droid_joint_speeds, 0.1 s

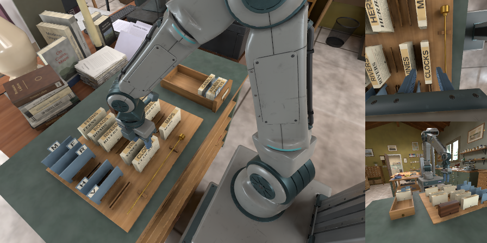R joints 23 20 35 125 -18 40 -65, 449 53 134, 0 0 -100, -100 1 0, 44. Torso joints 566. Base. Camera 156 260 697, 32 -50 -81, -86 -52 -2

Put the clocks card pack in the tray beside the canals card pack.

[-0.07, 0.10, -0.07, 0.05, -0.10, -0.13, 0.09, 0.60, -0.001, 0.000, 0.000, 0.00]
